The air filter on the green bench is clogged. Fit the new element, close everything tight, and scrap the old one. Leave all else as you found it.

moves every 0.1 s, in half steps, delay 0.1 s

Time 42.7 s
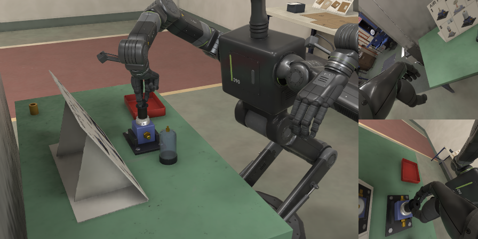C527 R472623533500600500517500598020t515528624i524563625m506564624r490540562l479539557e488563580 L577602446500600500582500557052t515487624i521420625m504420625r488419622l472417609e646612466

R501498504500384500500t501518495m500494498r500500497l500500498
R501498504500376500500i498490497r500500497l500500498
R501498504500374500500i498491497l500501498
R500498504500374500500t501515495m500496498r500501498l500501498
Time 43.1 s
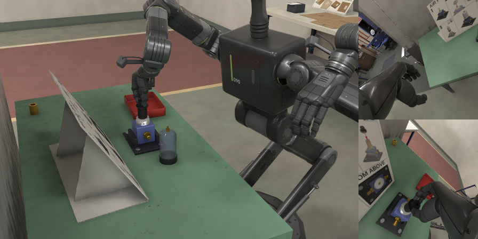C527 R472623533500600500446500584019t515529624i524563625m506563624r491540559l479540554e487558586 L577602446500600500582500557052t515487624i521420625m504420625r488419622l472417609e646612466

R500498504500374500500t501514496i499492497l500501498
R500498504500374500500t500513497i499493498m500497499
R501498504499374498500r499501499l500501499
R501498502497372499500t500514496i498492498l500501499e456512610
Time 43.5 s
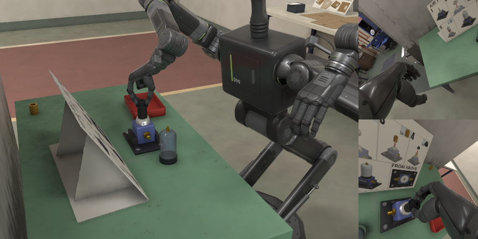C527 R472623533500600501402500518020t516529624i524563625m506563624r491541557l478541552e482553601 L577602446500600500582500557052t515487624i521420625m504420625r488419622l472417609e646612466

R501498504497372499500t500513496r499501499
R501498504498374501500t500511497i498492498r500501499
R501498504500380500500t500510497r500502499
R501498502498384501500t500509498i499492498e464560582
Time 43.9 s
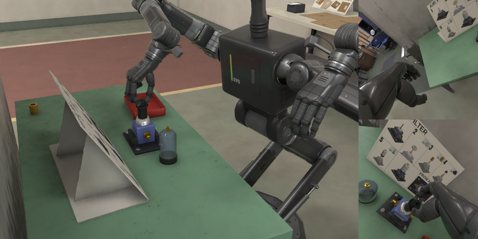C527 R472623533500600501421500439020t515529624i524564626m506564625r490542556l478542551e473558622 L577602446500600500582500557052t515487624i521420625m504420625r488419622l472417609e646613466

R499498503497412499500t500504499i500496499m500498499r499500500
R500498504497452499500t501500500i501500500m501500500r500499500
R501498504499508498500t500499500i500501500m500501500
R501500502500558500500t500499500i499502500m500502500
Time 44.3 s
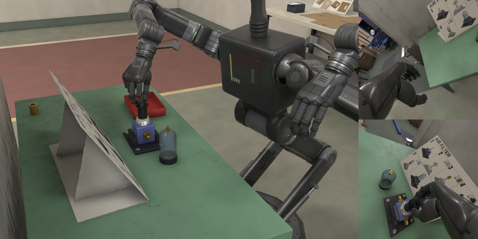C527 R472623534500600500459500409022t516528624i525565626m506565625r490542556l478542551e468567633 L577602446500600500582500557052t515487624i521420625m504420625r488419622l472417609e646613466

R503500501500594500500t500498500i499502500m500502500
R501498502500614500500t500497500i499503500m500503500e539438415
R499496503500622500500t500495500i500506500m500505500r500499504l500499501
R499496503501626502500i500504499m500505500l501498505
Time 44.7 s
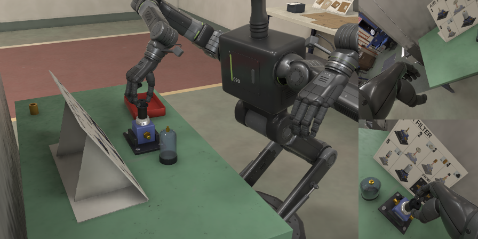C527 R472623533501600500414501449027t515526624i523568626m506568625r490542556l478542551e472560624 L577602446500600500582500557052t515487624i521420625m504420625r488419622l472417609e646613466

R499498503501626502500m500502500r500499507l500499504e551470385
R499498503501628502500r500499505l500499503
R499498503501630502500r500499504l501498503
R501498502500628500500r500500502l501498503
